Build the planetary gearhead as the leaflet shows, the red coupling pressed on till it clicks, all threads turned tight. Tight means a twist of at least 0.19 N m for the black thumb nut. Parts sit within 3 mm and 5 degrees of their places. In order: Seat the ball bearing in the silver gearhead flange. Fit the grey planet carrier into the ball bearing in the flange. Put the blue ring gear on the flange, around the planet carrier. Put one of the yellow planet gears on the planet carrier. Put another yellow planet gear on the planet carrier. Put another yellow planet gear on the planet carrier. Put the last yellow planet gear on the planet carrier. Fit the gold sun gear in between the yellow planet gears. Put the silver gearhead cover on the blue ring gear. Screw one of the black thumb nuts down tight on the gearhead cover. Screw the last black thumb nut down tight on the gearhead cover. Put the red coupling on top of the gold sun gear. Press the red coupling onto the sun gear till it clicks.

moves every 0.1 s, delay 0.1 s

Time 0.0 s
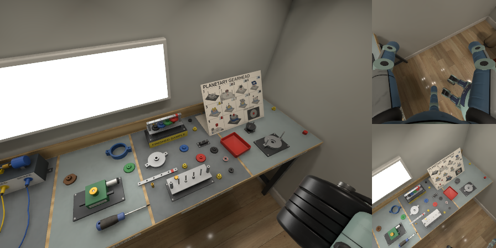C544 R590594260575566495460539417142t500418647i571541647m429541647e554508190 E537544

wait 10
B501500503
B504501509
B509503518
B514504527
B518506537
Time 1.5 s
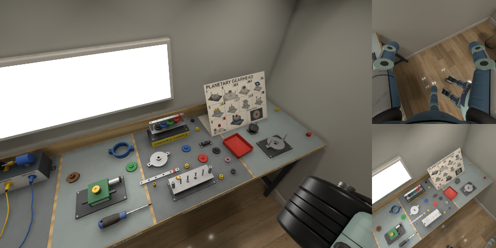C544 R590594261575566495460540417142t500418647i571541647m429541647e555508190 E537544

B522507545
B526508552
B529510559
B531511565
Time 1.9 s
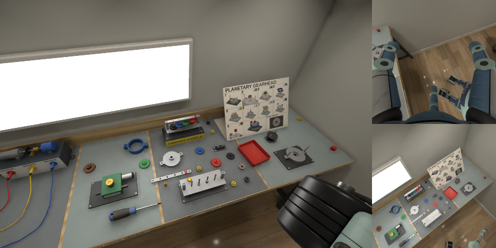C544 R590594261575566495460540417142t500418647i571541647m429541647e555508190 E537544

B534512570
B536512574
B537513577
B538514580
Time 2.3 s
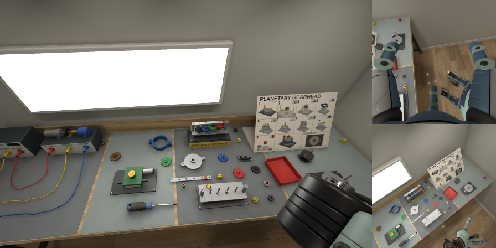C544 R589594260575566495460539417142t500418647i571541647m429541647e554508190 E537544

B538514579
B538514580
B538514579
B537513577
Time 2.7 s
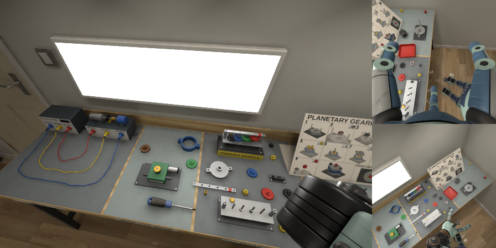C544 R589594260575566495460539417142t500418647i571541647m429541647e554508190 E537544

B535513574
B533512568
B531511564
B527509557
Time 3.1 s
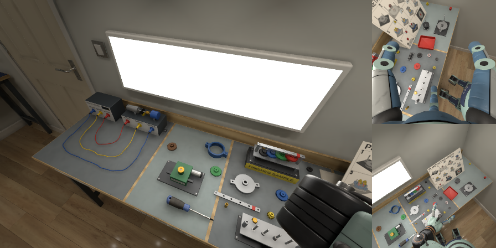C544 R589594260575566495460539417142t500418647i571541647m429541647e554508190 E537544

B525508552
B521506544
B517505535
B512504526
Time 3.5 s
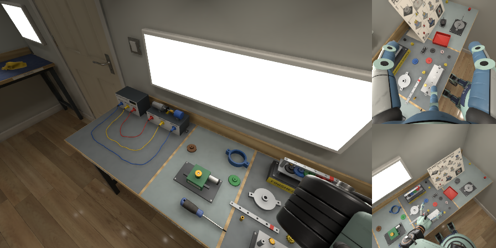C544 R589594260575566495460539417142t500418647i571541647m429541647e554508190 E537544

B508503517
B504501508
hold
hold
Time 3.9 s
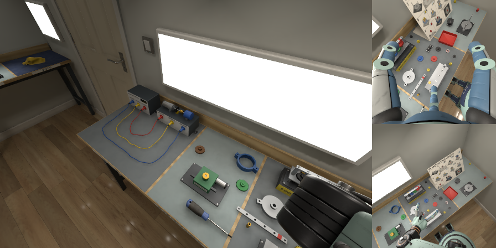C544 R590594260575566495460539417142t500418647i571541647m429541647e554508190 E537544

hold
hold
hold
hold
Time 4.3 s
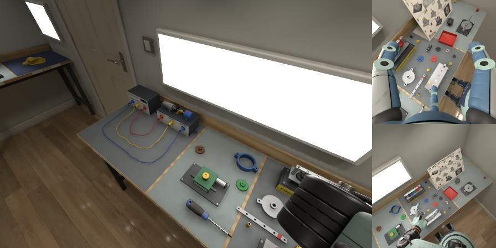C544 R590594260575566495460539417142t500418647i571541647m429541647e554508190 E537544

hold
E491500
E469501
E439501
E408502
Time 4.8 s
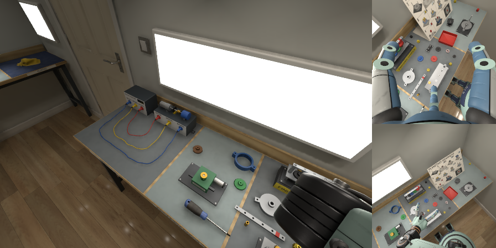C544 R588594264575566498463539416142t500418647i571541647m429541647e556508192 E535544

E380503
E359503
E348503
E346503
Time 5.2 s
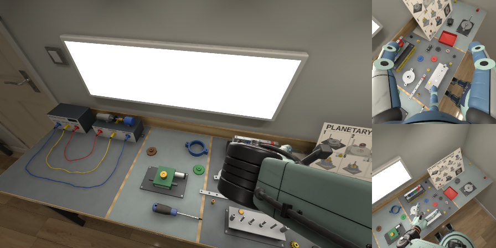C545 R563594299568566532505539408142t500418647i571541647m429541647e567508220 E508545

E354503
E370503
E395503
E428502
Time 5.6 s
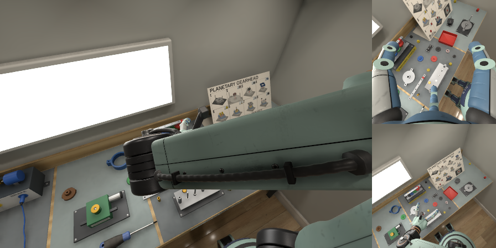C546 R509593322535566567559539430142t500418647i571541647m429541647e560508261 E471546

hold
hold
hold
hold
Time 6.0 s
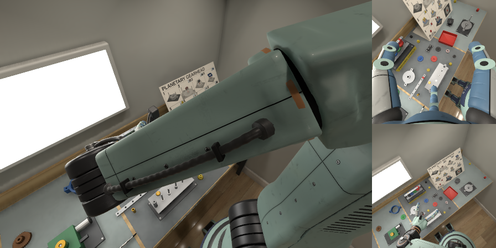C546 R487593321518566573575539446142t500418647i571541647m429541647e550508274 E457546

hold
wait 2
R503508502497506501500t500509500i492495500m508495500
R507517505494513503500t500512500i490494500m510494500
R510525507491519505500t500511500i491495500m509495500
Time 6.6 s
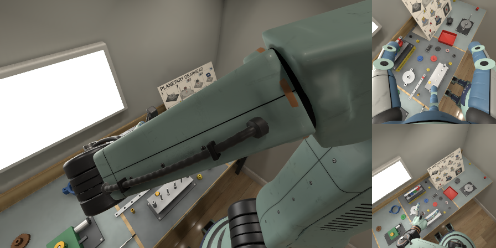C546 R487595321519567571573539443142t500421647i569539647m431539647e549507274 E457546

R513531509489525507500t500508499i491495499m509495499
R513532509489528509500t500506500i491495500m509495500
R513532509490529510500t500505500i491495500m509495500
R512530510492529510500t500506500i490494500m510494500
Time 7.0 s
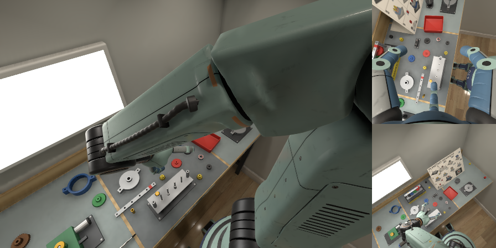C546 R493608323534579550543534417113t500434647i555532647m445532647e539507273 E457546

R510528511493530510500t500507500i490494500m510494500
R509527512494530510500t500508500i490494500m510494500
R509525514495529510500t500508500i490494500m510494500
R509524516497530511500t500508500i490494500m510494500
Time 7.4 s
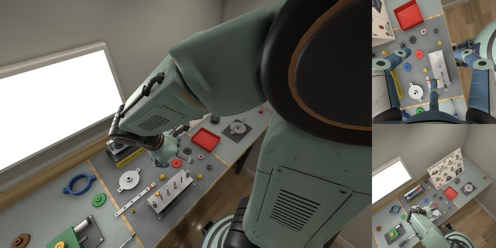C546 R497621327538589524496527404090t500442647i544525647m456525647e529508277 E457546

R510523518498531511500t500508500i489494500m511494500
R511521520499531510500t500508500i489494500m511494500
R511520521501530509500t500511500i489494500m511494500
R513519523502531509500t500512500i495497500m505497500
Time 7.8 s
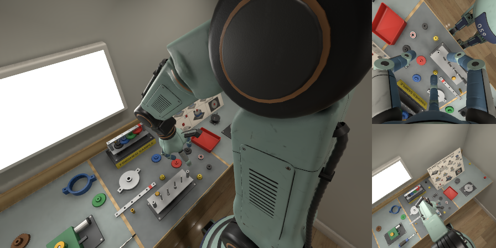C546 R501631334530595503449519416064t500453647i531518647m469518647e523511285 E457546

R515518525502531509500t500512500i495497500m505497500
R518518528503531508500t500513500
R521517529503531508500t500504499i492495498m508496498
R526517531503527507500t500514494i480488490m520488490
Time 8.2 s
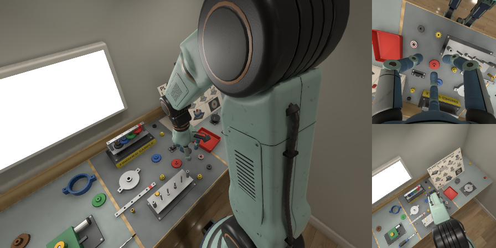C546 R507640345517598495414512450043t500468647i524514647m476514647e522514295 E457546

R531518531504523505500t500503500i501501500m499500500
R530520528504523504500
R525520524504522504500
R518521517505523504500
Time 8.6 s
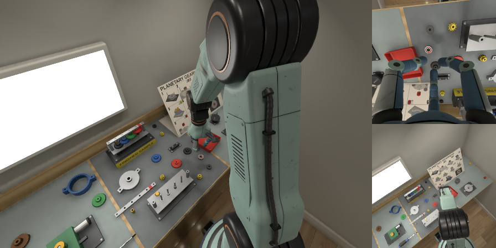C546 R519648358505600495401505488030t500474646i519511645m481510645e525518307 E457546

R512521511505522503500
R505521505503513502500m499501500
R501520501
R500514500
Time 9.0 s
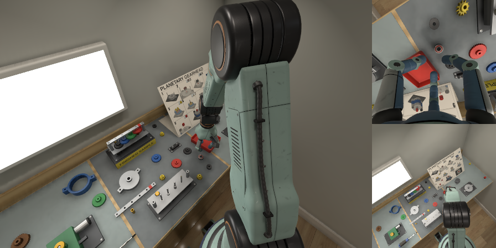C546 R524657363500600500402500517037t500473647i523514647m477513647e527522315 E457546

R500508500
R500504499
hold
R499500500
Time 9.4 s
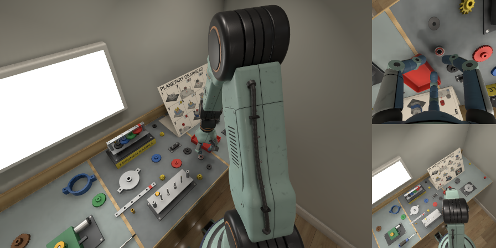C546 R525662363500600500402500517038t500473647i523514647m476513646e526525318 E457546

hold
hold
hold
R499507498
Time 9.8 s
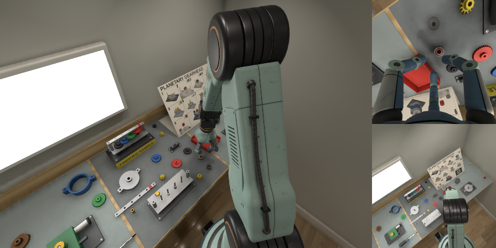C546 R524662363500600500402500517038t500473647i523514647m476513646e526525319 E457546

R497515496
R495516495
R494514494
R496512495
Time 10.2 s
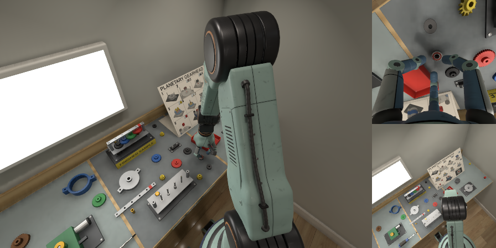C546 R523667361500600500402500517038t500473647i523514647m476513646e525527321 E457546

R497510496
R498510498
R499510500
R500511500
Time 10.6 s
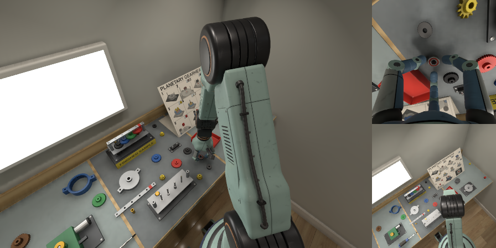C546 R522672360500600500402500517038t500473647i523514647m476513646e523530324 E457546

R500510500
R500506500
hold
Rt500505500i496498500m504498500
hold
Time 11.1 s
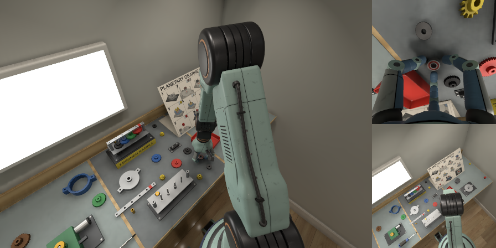C546 R522675360500600500401500517038t500473646i523514646m476513646e523532327 E457546

Rm504498500
Rt500506500i496497500m504498500
R499502500500500500500i496498500m504498500
Rt500506499i496498500m504498500
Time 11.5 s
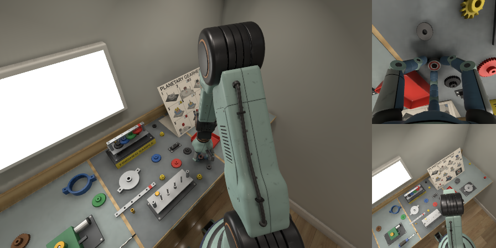C546 R522675360500600500402500517030t500475647i519511646m481511647e523532327 E457546

Rt500507499i496497500m504497500
Rt500507499i500499500m500500499
Rt500505498i495497498m505497497
Rt500509496i490495495m511494495
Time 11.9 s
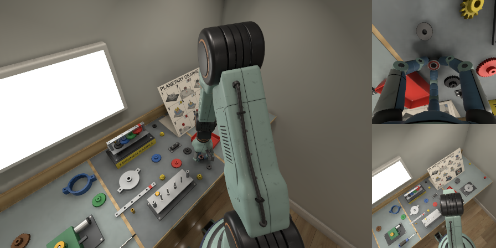C546 R522675360501600500401501517025t500479648i517510647m483510647e523532327 E457546

Rt500512494i485492492m515491492
Rm514492493
hold
Ri487492493
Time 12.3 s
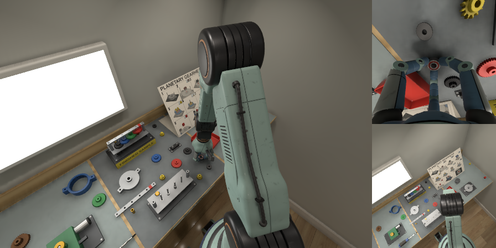C546 R522675360501600500401501517022t500480646i516510646m484509646e523532327 E457546

hold
hold
R499489501
R500475501502502500500
R505460502509504498500
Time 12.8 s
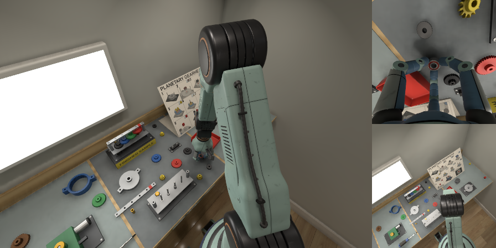C546 R522672360500600500402500518022t500480646i516510646m484509646e523531325 E457546

R510451506516506497500
R518455512523508500500
R527464519528508503500
R535477525529508503500
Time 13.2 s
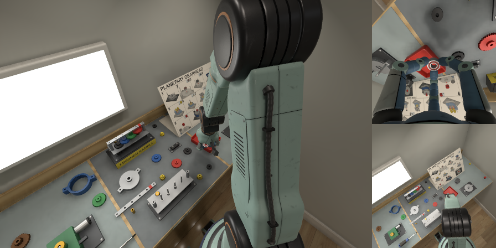C546 R528653365503596528404495527022t500480646i516510646m484509646e527518308 E457546

R541488530528509501500
R545496534522510500500
R546499536515511500500
R546500537504512500500
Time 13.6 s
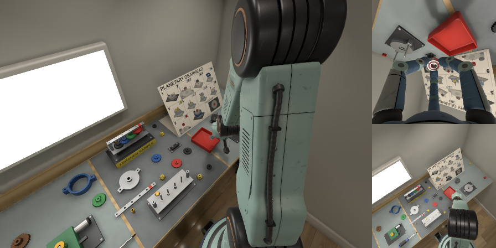C546 R545647379507580559409481536022t500480646i516510646m484509646e532517307 E457546

R545501537493512499500
R540501534482511500500i486492493m513494494
R535501531473510502500
R533501528470508506500
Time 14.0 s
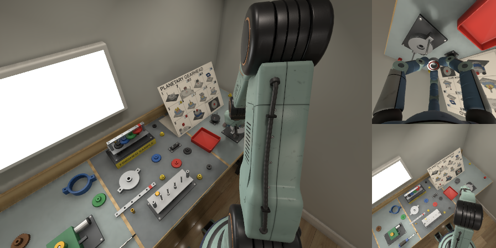C546 R563648394516588544416488553022t500480646i516510646m484509646e538522316 E457546

R534504526471507510500
R529513524477506512500
R525521521483504510500
R515522512491502506500
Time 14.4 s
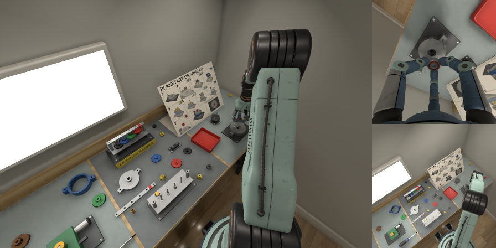C546 R576652405503600505423499563022t500480646i516510646m484510646e549536333 E457546

R505518504
R500512500
R499507499
R500504500
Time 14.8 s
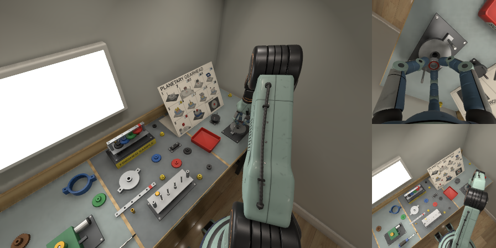C546 R578659407500600500423500564022t500480646i516510646m484510646e555545340 E457546

hold
hold
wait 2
R500506500
R499512501
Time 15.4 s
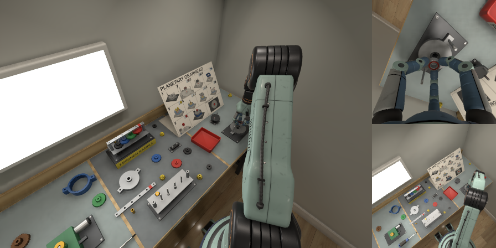C546 R578660407500600500423500564022t500480646i516510646m484510646e554546341 E457546

R498514502
R499512502
R500509501
R500507500
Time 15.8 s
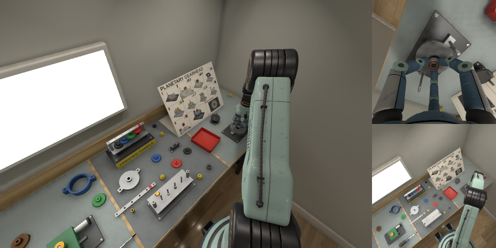C546 R578665407500600500423500564022t500480646i516510646m484510646e555549343 E457546

R500505500
R499504500t500508497i489494495m510495495
Rt500503499i496498499m504498499
R500501499t500499500i501501500m499501500
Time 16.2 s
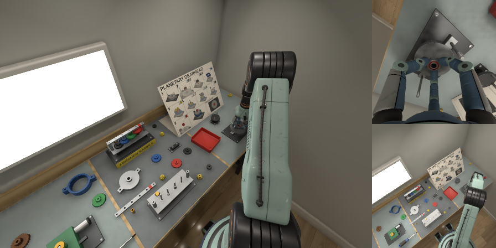C546 R578668407500600500423500564022t500480646i516510646m484510646e555550344 E457546

Rt500497500i503501500m497502500
Rt500495500i504502500m497502500
hold
R500501500i503502500
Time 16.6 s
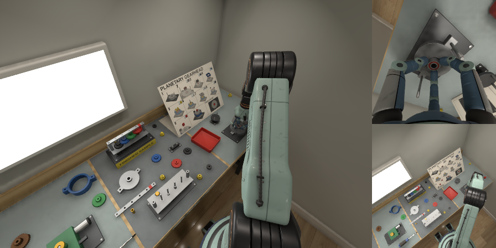C546 R578668407500600500423500564027t500478646i518511646m481511646e555550344 E457546

Rt500497500i503501500m498501499
Ri503501500
Rm499501500
Rt500498501i502501501
Rt500497501i503501501m498500501
Rt500502499i497498499m504497498
Rt500505499i494496498m507496497
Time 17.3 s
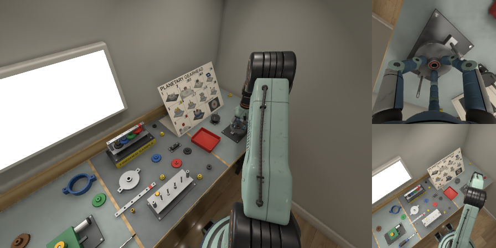C546 R578668407500600500423500564034t500474646i522513646m479513646e555550344 E457546

R500498500t500503499i496498499m504498498
R500495500t500498501i502501501m497502501
R500494500t500494502i507504502m492504503
R500494500m493504502
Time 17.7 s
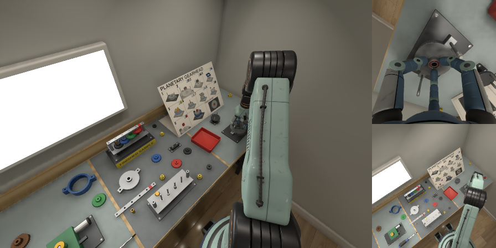C546 R578667407500600500423500564029t500475646i519511645m481511645e555550343 E457546

R500495500
R500496500t500499500
hold
R500499500
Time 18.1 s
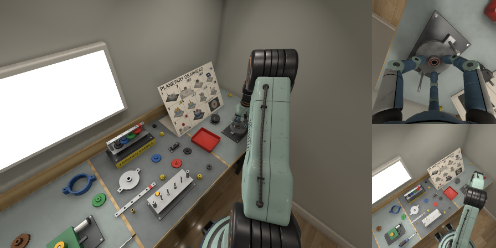C546 R578665407500600500423500564040t500472647i524514647m476514646e555548342 E457546

Rt500505500i496498500m504498500
Rt500513500i490494500m510494500
Rt500513500i490494500m510494500
Ri489494500m510494500
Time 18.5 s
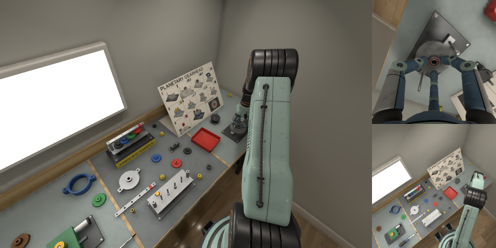C546 R578664407500600500423500564026t500480647i519511647m481511647e555548342 E457546

Rt500506500i495497500m505497500
Rt500502500
Rt500505498i495497497m505497497
Rt500501500i498499500m502499500
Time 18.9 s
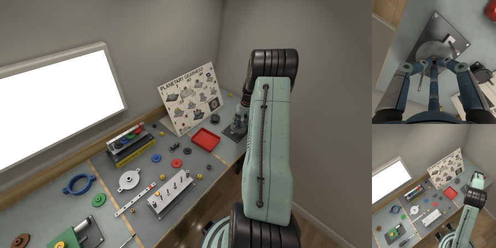C546 R578665407500600500423500564011t500487647i512507647m488507647e555548342 E457546

hold
R500502500
R500505500
R500506500
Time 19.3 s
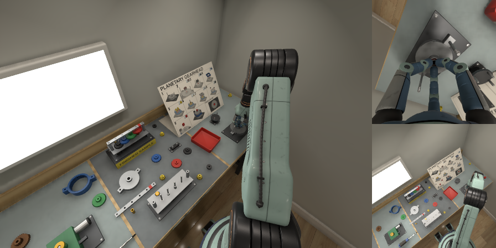C546 R578665407500600500423500564008t500488647i510506647m490506647e555548343 E457546

R500506500
R500507500
R500509500499500500500
R500510500t500501499
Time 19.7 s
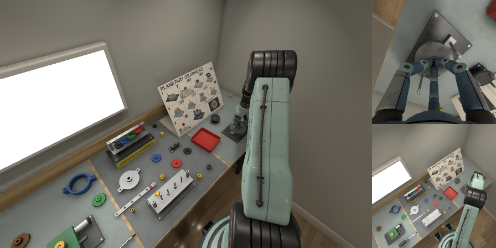C546 R578666407500600500423500564007t500487647i509505646m490506646e555549343 E457546

R500512500i502502501
R500514500
R500517500m498501501
R500519500
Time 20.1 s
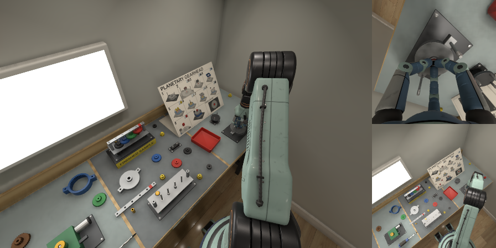C546 R578667408500600500423500564006t500487646i509505645m491505645e555550344 E457546

R499521500t500505498i497499499m503498499
R501502502500500500500t500508496i492495496m509494496
Rt500511495i489494494m511493494
Rt500508496i492495496m508495496
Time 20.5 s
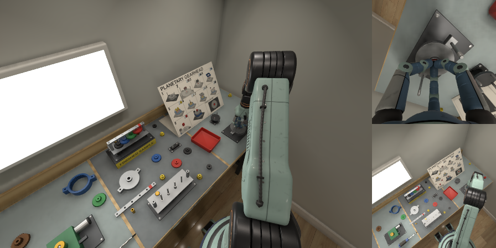C546 R578666408501600500423500564000t500491645i507503643m494503644e555550343 E457546

Rt500505498m507497496
Rt500506498i492496496m508496496
Rt500506497m508496495
R499500500t500489503i510506503m490507503
R499491500t500485503i511507503m489507503
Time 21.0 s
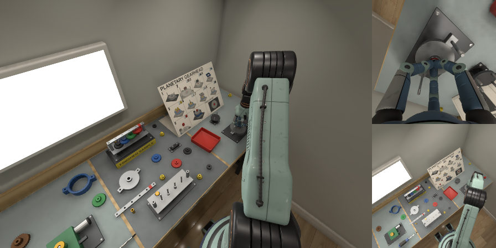C546 R578667408501600501423500564000t500492644i506503644m494503644e555550344 E457546

R499479500t500487503
R500473499t500496500
R498472500
R488473507503499498500
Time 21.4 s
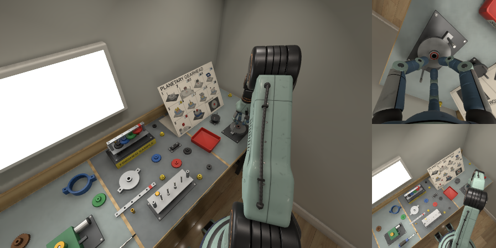C546 R578658408501600501423500564023t500479647i517510647m484510647e554546341 E457546

R475476514507497497500t500495500i505503500m494503500
R462489521509495496500t500483500i516509500m484509500
R453501526507494496500t500479500i519511500m480511500
R452509528498494501500t500484500m485509500
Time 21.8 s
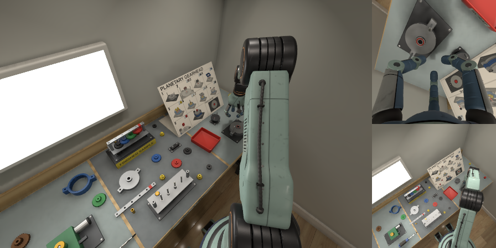C546 R565650415505599511420498560044t500469647i526515647m474515647e547540337 E457546

R457511527490494505500
R469512520491496504500
R482511511496498502500
R491507505
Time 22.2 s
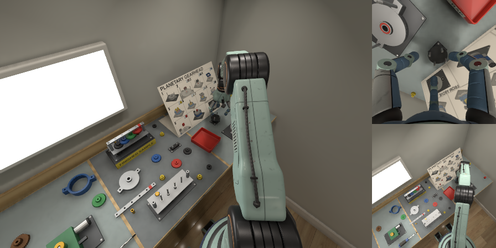C546 R549655425501600501416501554069t500457647i537521647m463522647e541552346 E457546

R495504503500500501500
hold
R500502500
hold
